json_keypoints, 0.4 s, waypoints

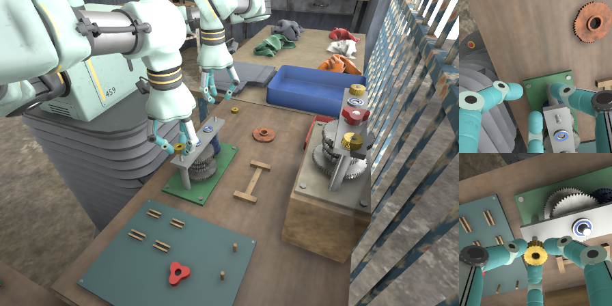R 357 -127 153, 0 0 -100, 74 67 0, 22, tips 0 -19 146, 17 9 145, -17 9 145. L 341 117 152, 2 -1 -100, 96 26 2, 36, tips 0 28 146, 22 -13 145, -22 -13 145. Base. Camera 620 -465 494, -29 69 -66, 93 37 -2
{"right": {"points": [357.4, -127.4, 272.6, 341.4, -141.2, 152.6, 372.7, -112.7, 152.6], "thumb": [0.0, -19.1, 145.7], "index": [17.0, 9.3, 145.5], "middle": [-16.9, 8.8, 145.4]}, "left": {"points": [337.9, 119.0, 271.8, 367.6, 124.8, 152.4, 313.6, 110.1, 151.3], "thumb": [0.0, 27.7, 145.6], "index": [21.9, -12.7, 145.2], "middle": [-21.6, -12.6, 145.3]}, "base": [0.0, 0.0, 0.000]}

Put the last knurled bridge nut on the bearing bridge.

{"right": {"points": [357.0, -126.5, 272.4, 346.5, -135.2, 152.3, 366.9, -116.3, 152.4], "thumb": [0.0, -7.7, 140.2], "index": [3.7, 0.7, 138.5], "middle": [-3.8, 0.3, 137.7]}, "left": {"points": [334.6, 262.5, 194.5, 361.2, 279.6, 74.7, 309.6, 245.4, 74.3], "thumb": [0.0, 28.6, 146.8], "index": [25.2, -14.9, 146.4], "middle": [-25.3, -14.7, 146.5]}, "base": [-0.1, 0.2, 0.001]}
